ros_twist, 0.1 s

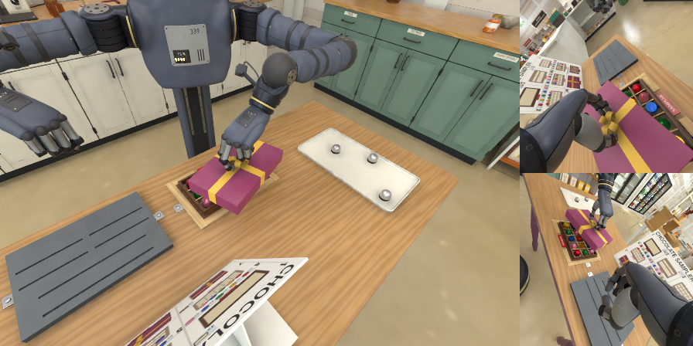R 501 -300 179, 0 0 -100, 50 87 0, 0, tips 17 35 107, 18 58 108, 7 43 74, -10 40 66, -21 39 60. L 536 45 103, 0 0 -100, -43 90 0, 40, tips 15 -19 124, 24 -74 125, 6 -75 125, -11 -42 56, -22 -42 51. Base. Camera 966 -67 515, -64 26 -72, 33 94 4

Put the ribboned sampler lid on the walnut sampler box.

right_twist: {linear: {x: 0.000, y: 0.000, z: 0.000}, angular: {x: 0.00, y: 0.00, z: 0.00}}
right_gripper: {position: 0.001}
right_thumb: {thumb_x: 0.000, thumb_y: 0.000, thumb_z: 0.000}
right_index: {index_x: 0.000, index_y: 0.000, index_z: 0.000}
right_middle: {middle_x: 0.000, middle_y: 0.000, middle_z: 0.000}
right_ring: {ring_x: 0.000, ring_y: 0.000, ring_z: 0.000}
right_little: {little_x: 0.000, little_y: 0.000, little_z: 0.000}
left_twist: {linear: {x: -0.078, y: -0.081, z: -0.023}, angular: {x: -0.01, y: -0.02, z: -0.67}}
left_gripper: {position: 0.026}
left_thumb: {thumb_x: 0.000, thumb_y: 0.000, thumb_z: 0.000}
left_index: {index_x: 0.000, index_y: 0.000, index_z: 0.000}
left_middle: {middle_x: 0.000, middle_y: 0.000, middle_z: 0.000}
left_ring: {ring_x: 0.000, ring_y: 0.000, ring_z: 0.000}
left_little: {little_x: 0.000, little_y: 0.000, little_z: 0.000}
cmd_vel: {linear: {x: 0.000, y: 0.000}, angular: {z: 0.00}}
